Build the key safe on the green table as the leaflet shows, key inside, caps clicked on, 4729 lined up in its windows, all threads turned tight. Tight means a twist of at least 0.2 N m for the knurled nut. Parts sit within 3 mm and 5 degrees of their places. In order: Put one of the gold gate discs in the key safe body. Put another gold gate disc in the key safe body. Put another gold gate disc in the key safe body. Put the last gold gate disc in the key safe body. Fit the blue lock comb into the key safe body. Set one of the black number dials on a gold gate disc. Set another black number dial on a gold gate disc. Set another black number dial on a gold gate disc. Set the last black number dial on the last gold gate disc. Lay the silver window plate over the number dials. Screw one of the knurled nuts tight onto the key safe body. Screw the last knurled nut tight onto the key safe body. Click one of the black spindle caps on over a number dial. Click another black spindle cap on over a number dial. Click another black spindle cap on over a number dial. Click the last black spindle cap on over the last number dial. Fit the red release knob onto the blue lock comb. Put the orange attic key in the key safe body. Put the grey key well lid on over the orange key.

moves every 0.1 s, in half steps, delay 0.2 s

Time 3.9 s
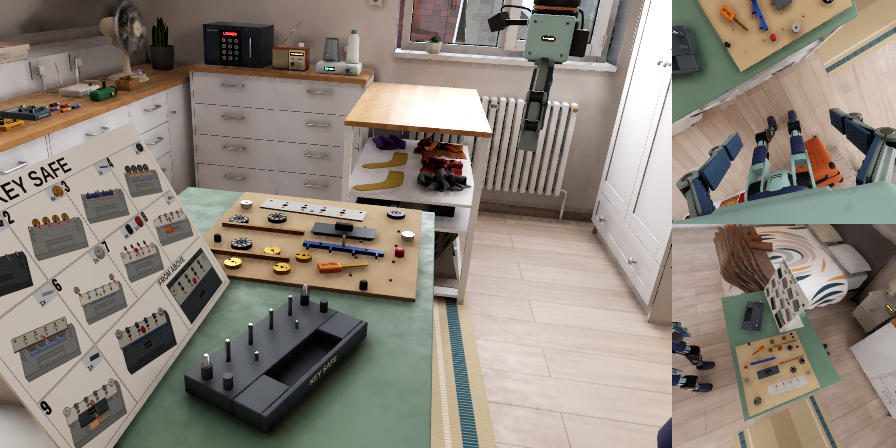C523 R576548462500600500539500592138e633434411

hold
B502499500
B506495500
B512489500
B518484500
B524479500
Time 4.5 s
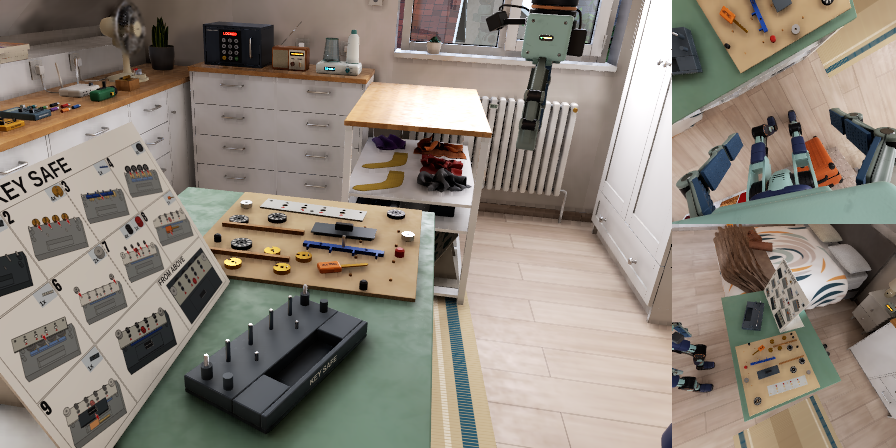C523 R575548463500600500539500592138e632434412

B529475500
B533472500
B537469500
B539466500
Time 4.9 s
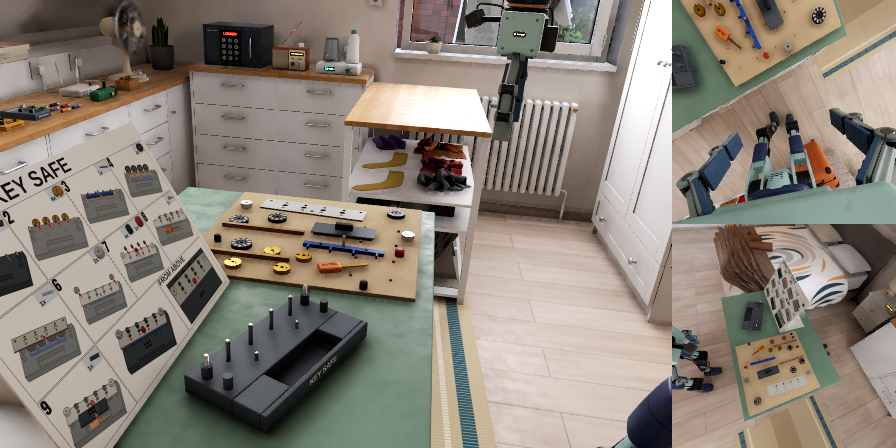C523 R569548476500600500539500592138e627434424

B541464500
B543463500
B543463500
B542464500
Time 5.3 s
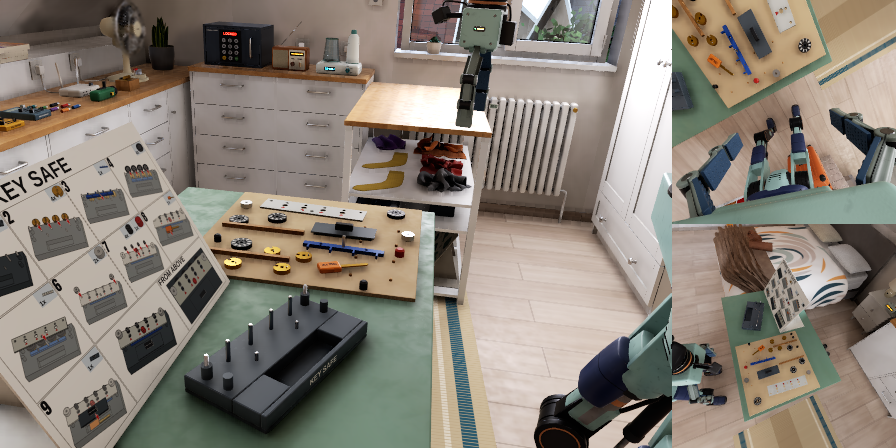C523 R559548497500600500539500592138e617434444

B540465500
B538467500
B535470500
B531474500
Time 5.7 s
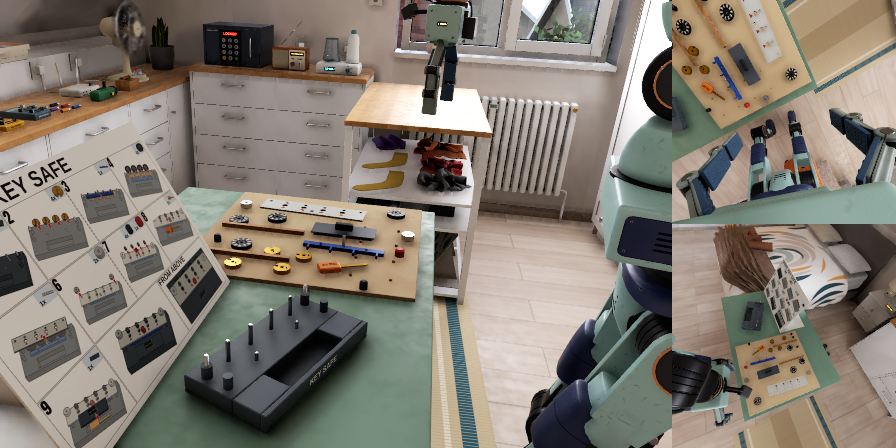C523 R548548518500600500539500592138e606434465

B526477500
B522481500
B516486500
B510492500
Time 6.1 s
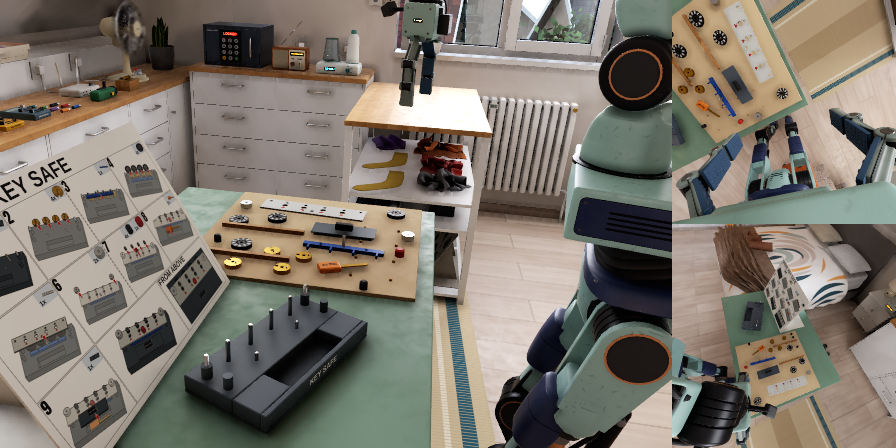C523 R541548534500600500539500592138e598434482

B504497500
hold
hold
hold
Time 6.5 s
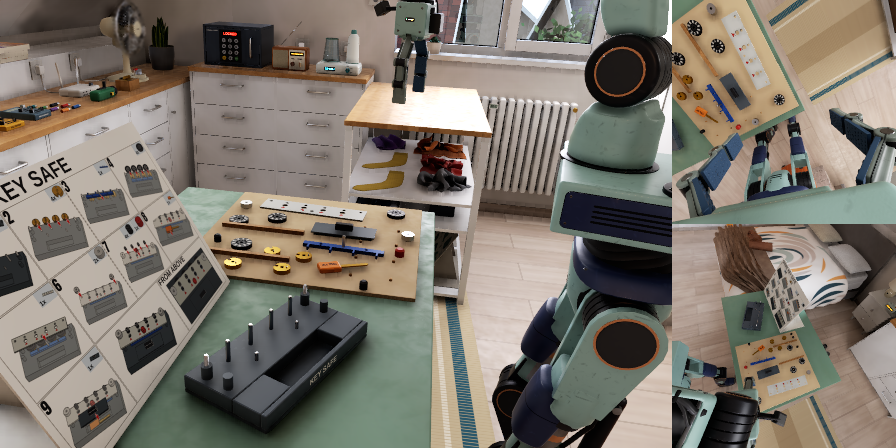C523 R538548538500600500539500592138e595434487

hold
R475514478500482500491
R448530456500460500476
R426544437500442500500
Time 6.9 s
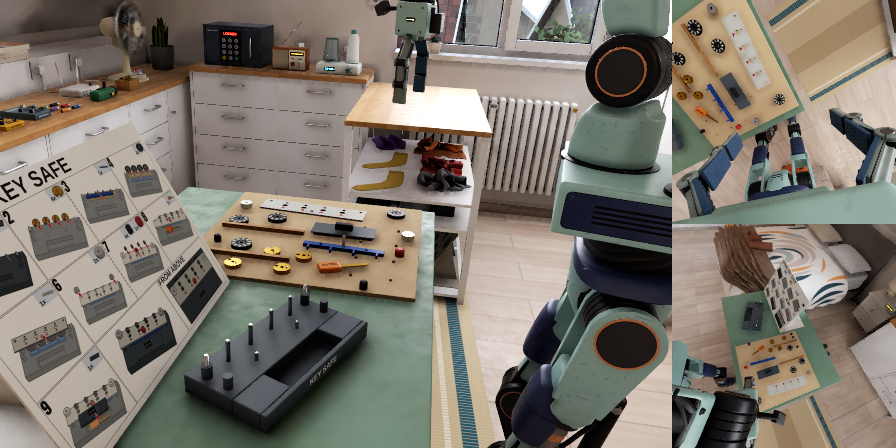C523 R538548537500600500538500593138e595434487

R414550428500434500472
R407554420500430500500
R406554419501428502479
R409552419501428502500
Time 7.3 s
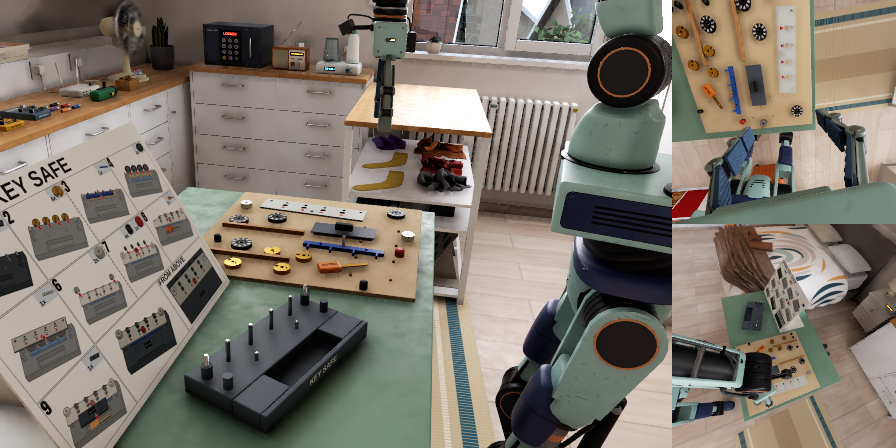C523 R522558523500600500494500600100e587437490

R410552421500428500476
R408554422498430501500
R407554420499428503476
R407554420499428503500
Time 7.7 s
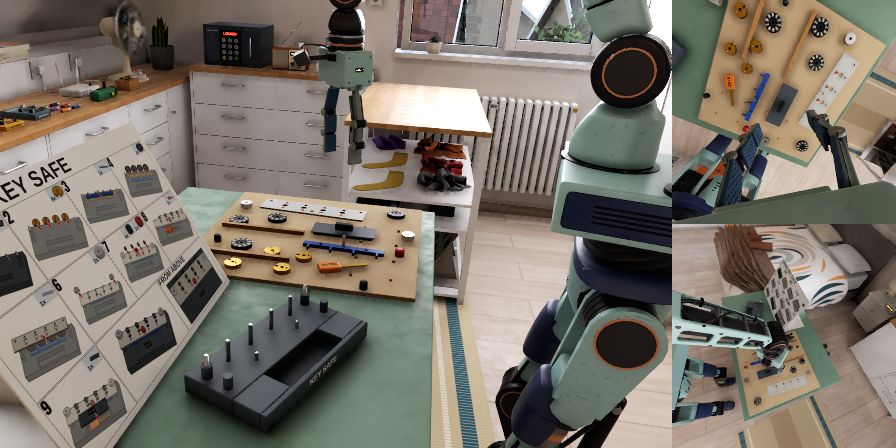C523 R502570506501600500443501582073e572444493

R408554422499430503478
R414562428499432503500
R427570439501438502500
R453570459501462502500
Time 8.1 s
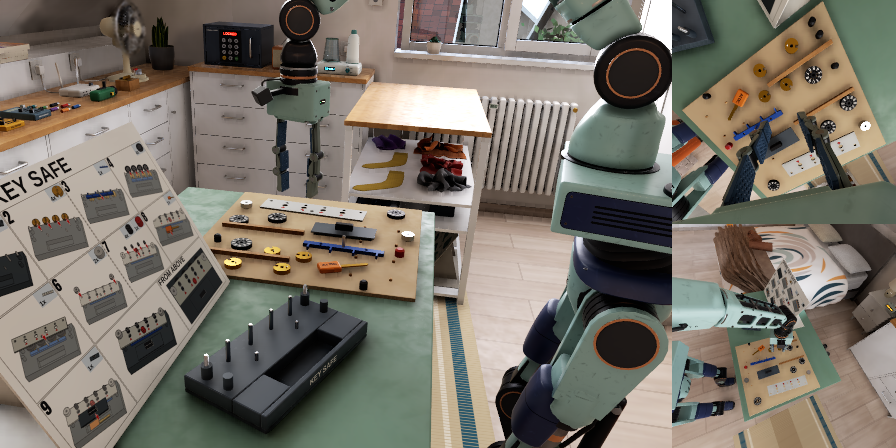C523 R482582489501600500409501542043e554457494

R478564481499486503500
R493544497
R498524501
R500512500
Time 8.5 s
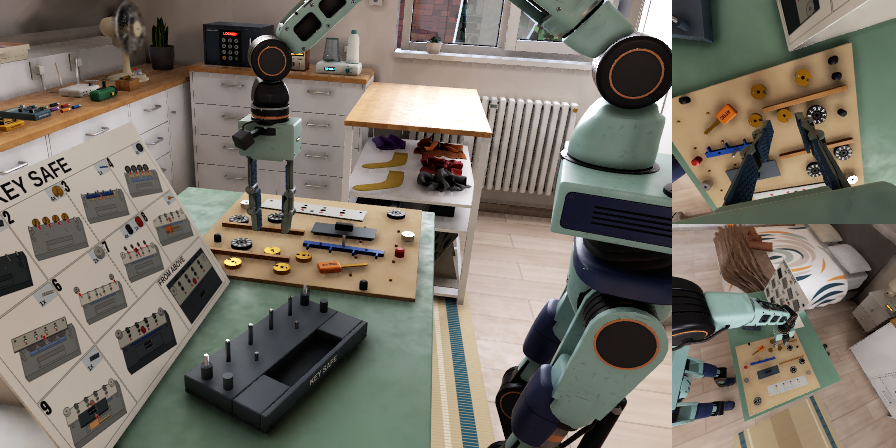C523 R474595481501600500402501519041e542470492

R501504502
hold
hold
R501516502
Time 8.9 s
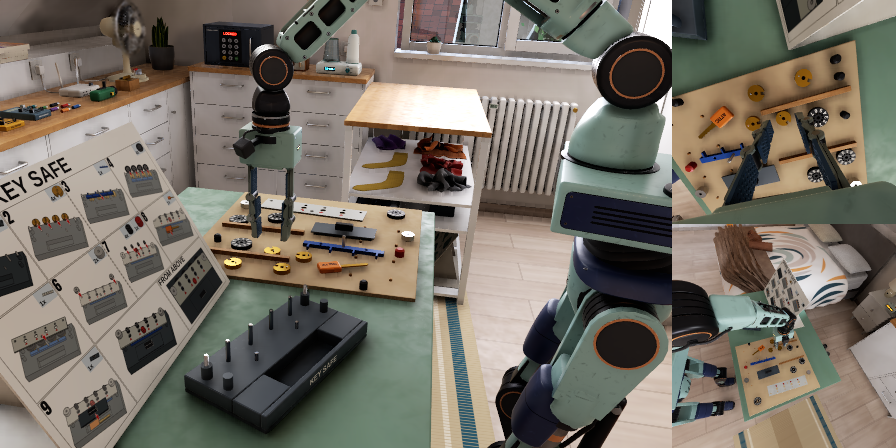C523 R474598481500600500402500519041e541472492

R502532503
R502536503
R502530503
R501520502
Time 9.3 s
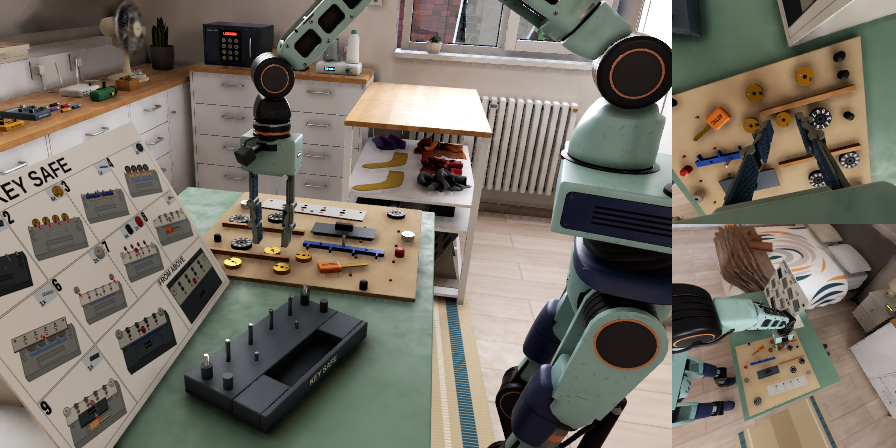C523 R474603481500600500402500520041e540474493

R500514500
hold
hold
hold
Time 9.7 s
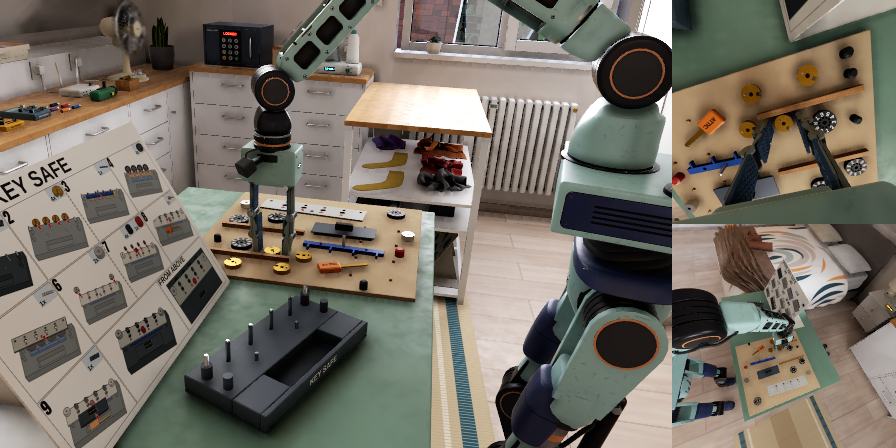C523 R474607482500600500402500520041e538477493

R500500500500500500478
hold
hold
hold
hold
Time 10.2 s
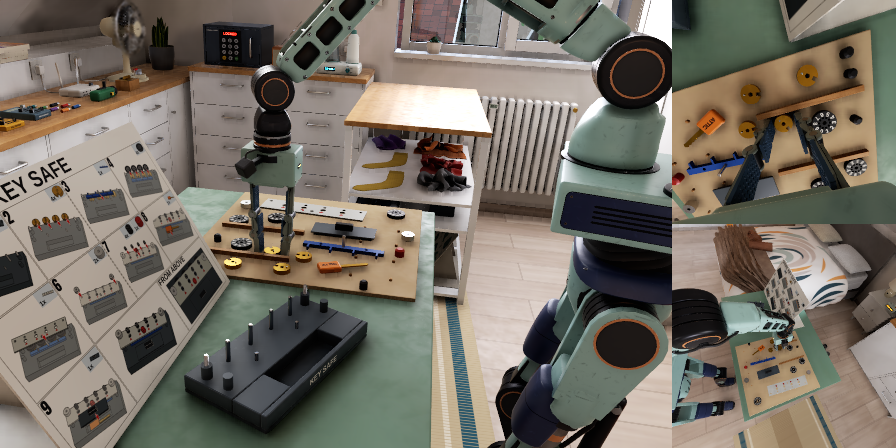C523 R474607482500600500402500520031e538477493

hold
hold
hold
R500470500
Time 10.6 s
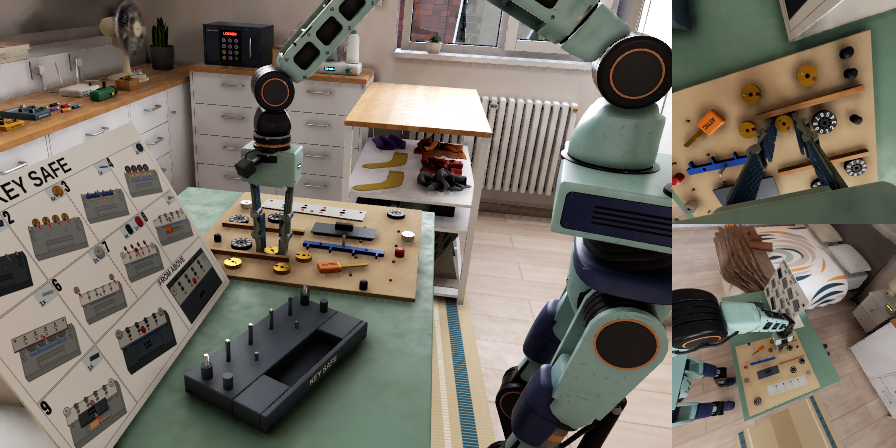C523 R474607482500600500402500520029e538477493

R500438500
R500416490
R500416476500504500500
R500436457499532498500
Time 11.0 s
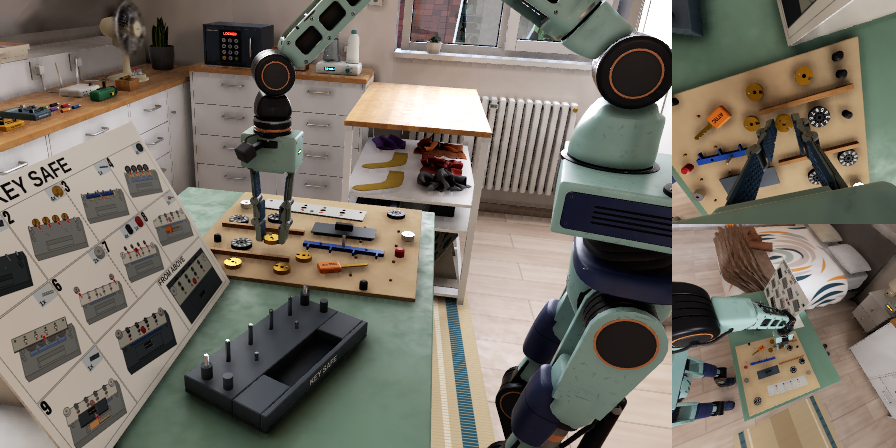C523 R474598482499600500402499520029e540473493

R501464444499562498500
R498486429502576499500
R498496419502578499500
R497498415500578500500
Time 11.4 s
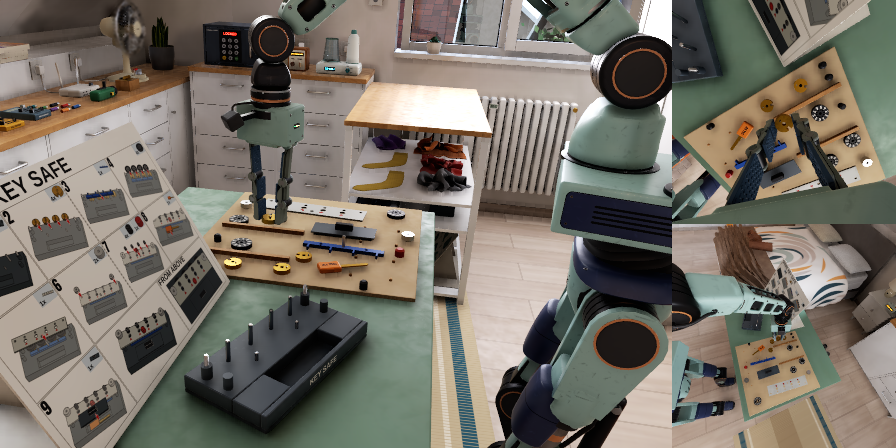C523 R474586472500600500412500548029e544465487

R497498415499578503500
R497500415499578503500
R499500413500578500500
R500500415500576500500
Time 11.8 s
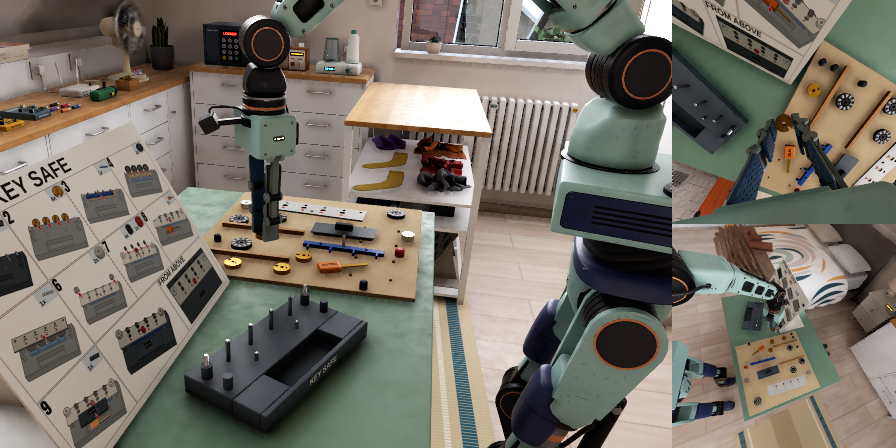C523 R474586453500600500454500589029e543464472

R497500415498578501500
R499500413498578501500
R497500415498578501500
R499500416499576503500
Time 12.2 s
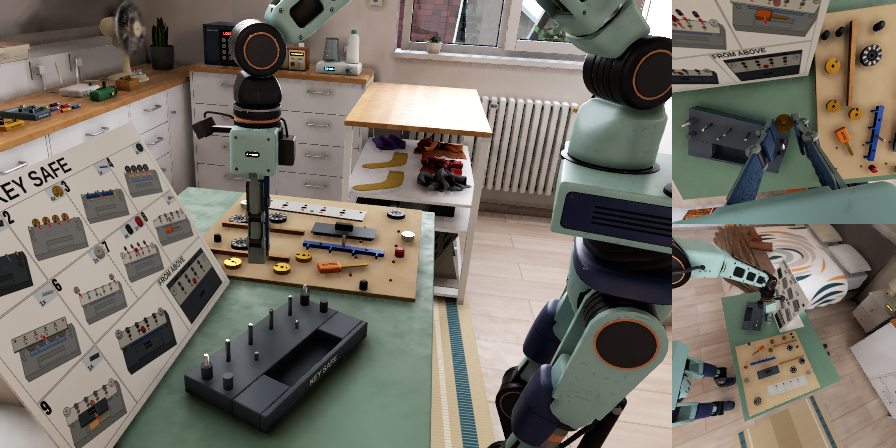C523 R473586435500600500511500599029e543466457

R500500415500576500500
R499500413500578500500
R498504419498576501500
R499514435499560503500
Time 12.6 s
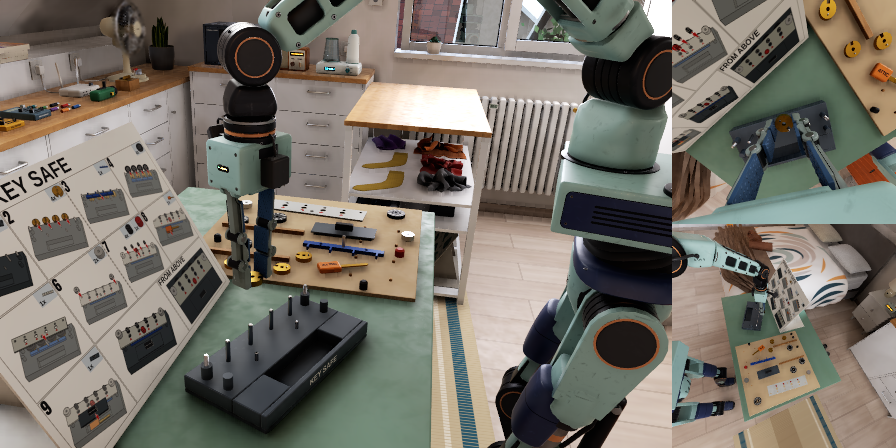C523 R473586419500600500558500582029e544470443

R500526457498538501500
R498528479498518501500
R498520494
R500510500500502500500
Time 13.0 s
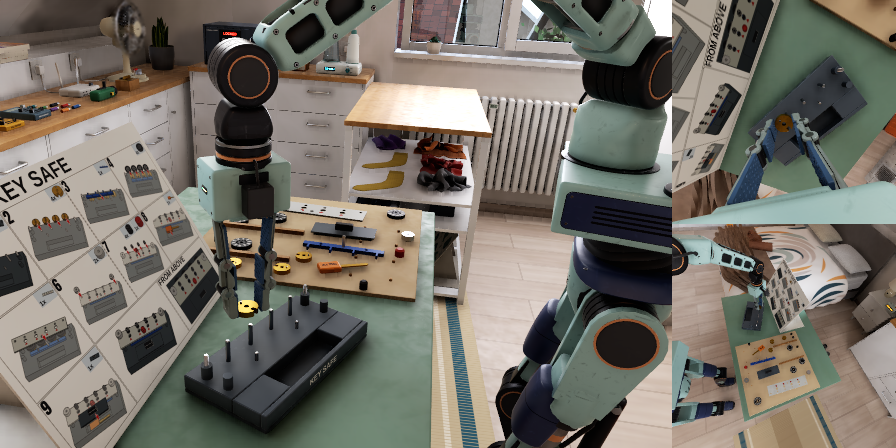C523 R473590404500600500588500548029e545476433

hold
hold
hold
R505502504
R509506506
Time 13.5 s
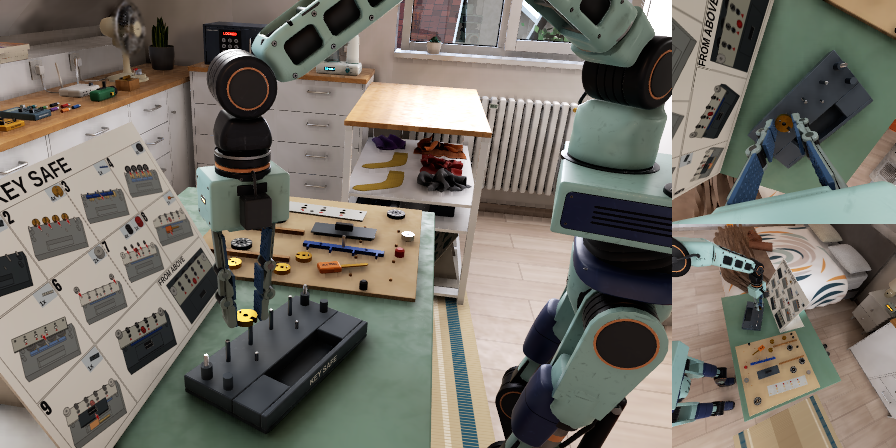C523 R473592404500600500589500546029e544478432

R508506504
hold
R500500500
hold
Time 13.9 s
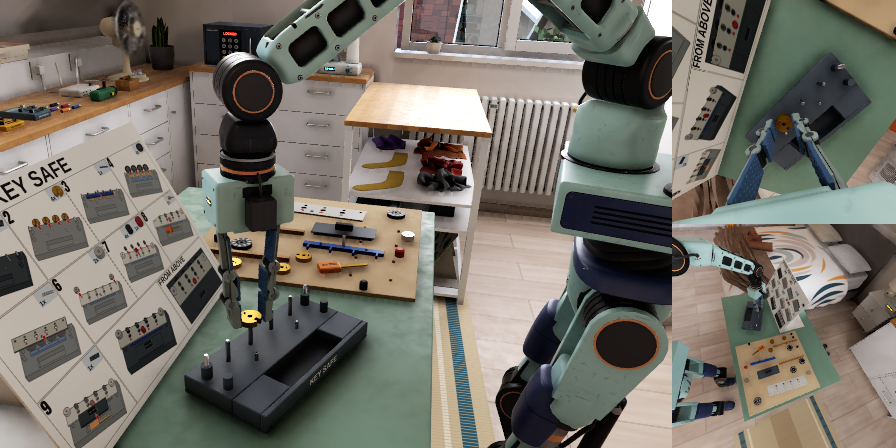C523 R474593405500600500589500546029e544477432

hold
R501504502
R501510502
R500512500
R499510498
hold
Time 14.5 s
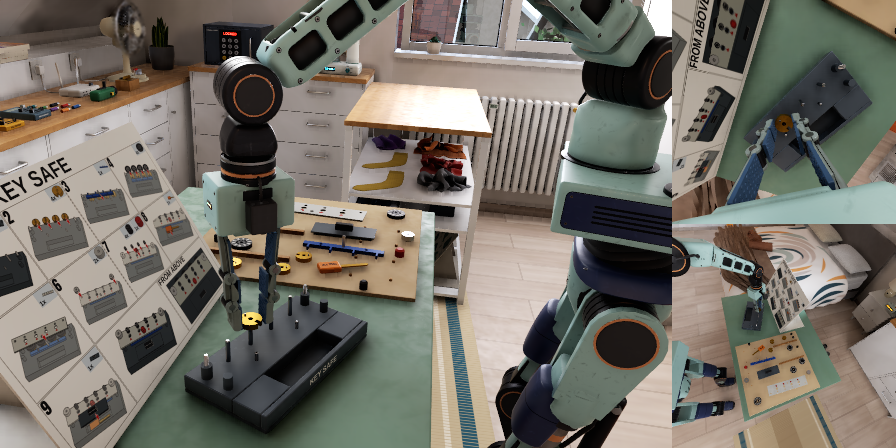C523 R475594405500600500589500546029e544477432

hold
hold
R500514500
R500528500
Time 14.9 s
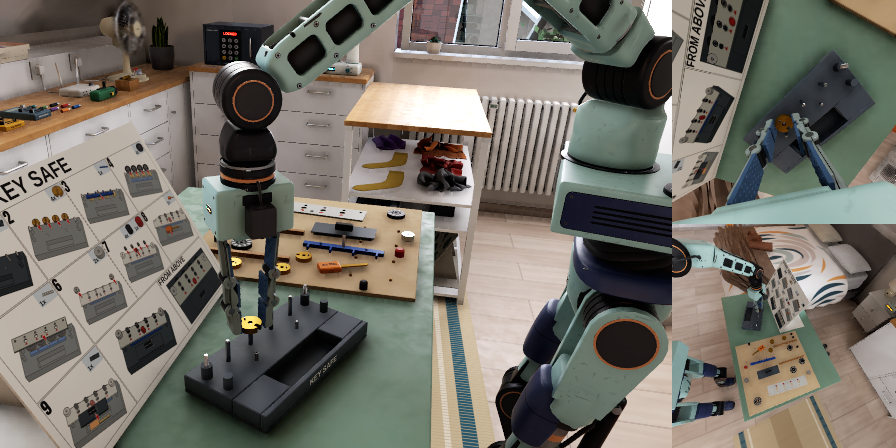C523 R474595405500600500589500546029e544478432

R500534500
R498528501
R500516500
hold
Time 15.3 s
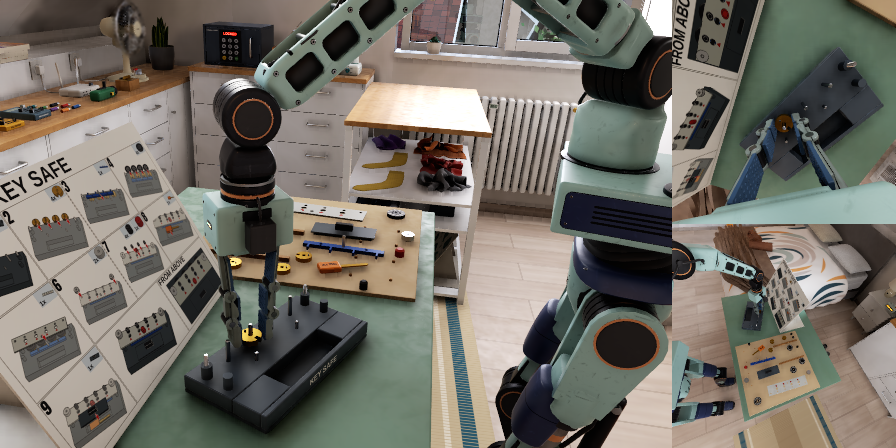C523 R474601405500600500589500546029e542481431

R500502500
hold
R500502500500500500510
R500502500500500500508
hold
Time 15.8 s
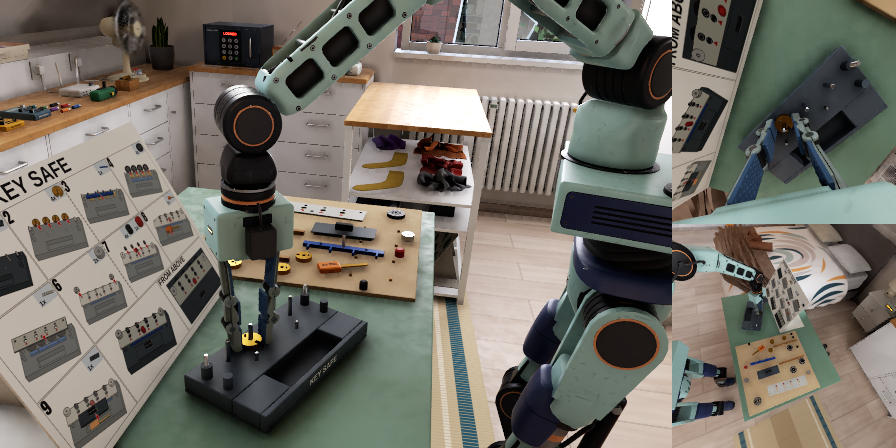C523 R474602405500600500589500546029e542482431

hold
hold
hold
R500474500
R502446506500502500500
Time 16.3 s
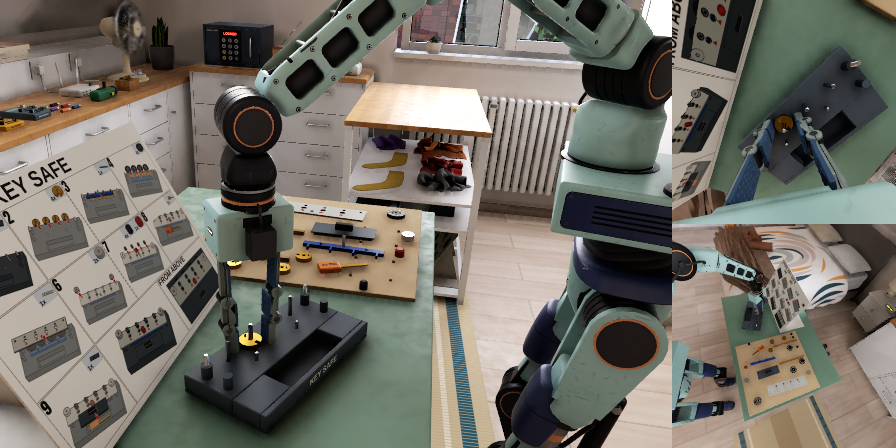C523 R474602405500600500589500546037e542482431

R506424530500510500500
R512426560500522500500
R517450592500532500500
R523482612499540498503
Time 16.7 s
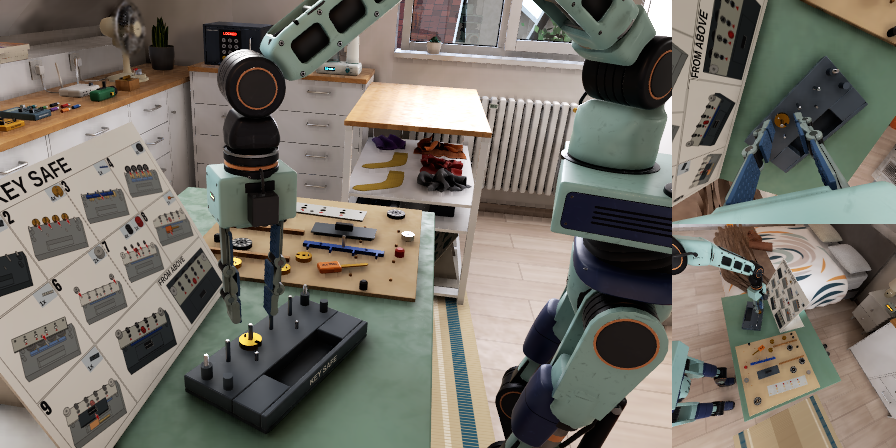C523 R475590409500600500591500542037e545475433

R525500621501544497503
R524500624501544497500
R525500621502542499500
R523500620500542500500
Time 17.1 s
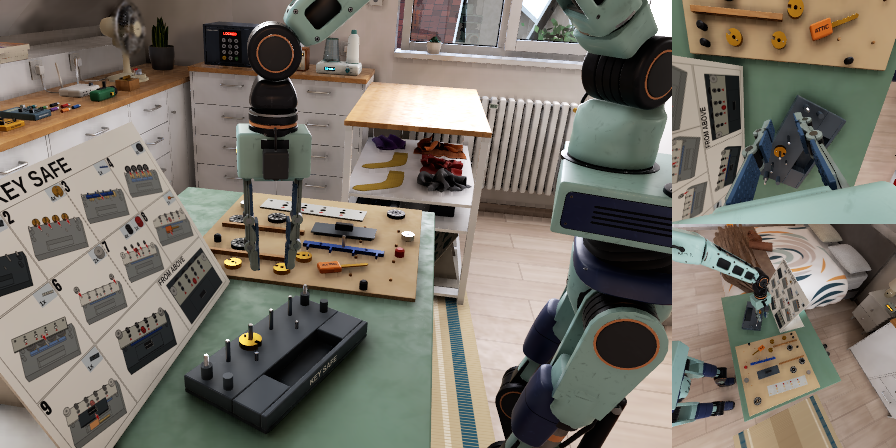C523 R480586433500600500599500513037e549464442

R523500622500544500500
R523502620502544499500
R523518612502542499500
R519536596502536499500
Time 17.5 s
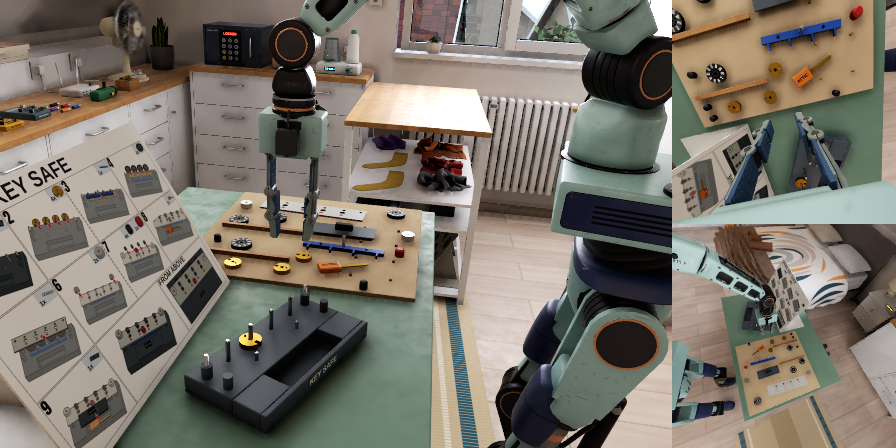C523 R484586456500600499599500485040e551458452

R510546561502522499500
R506546527
R502536506
R500522500
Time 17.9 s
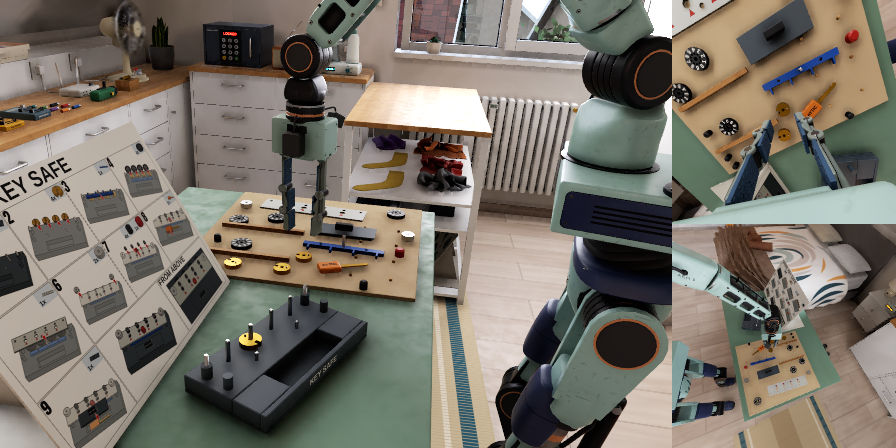C523 R488594477500600500591500459040e548460459

R499512498
hold
hold
R500498500
